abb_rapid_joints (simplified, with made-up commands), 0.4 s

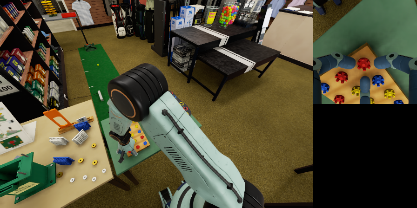R joints -34 42 114 -13 20 12, 345 254 27, -1 -1 -100, 83 56 -1, 34, tips 0 -25 132, 22 12 133, -21 13 133. Torso joints 285. Base. Camera 46 184 773, 62 -22 -76, -34 -94 0
MoveAbsJ [-34.1,41.8,113.6,-12.8,19.5,11.6], v10, fine, tool0;
g_MoveTo 34.1;
Set_thumb [0.0,-25.3,132.2];
Set_index [21.7,12.3,132.6];
Set_middle [-21.4,12.8,132.7];
Set_torso [284.8];
Set_base [0.0,0.0,0.0];

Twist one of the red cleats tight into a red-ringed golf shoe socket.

MoveAbsJ [-33.9,43.5,113.2,-13.6,18.2,12.4], v30, fine, tool0;
g_MoveTo 33.8;
Set_index [21.7,12.4,132.6];
Set_middle [-20.4,13.5,132.1];
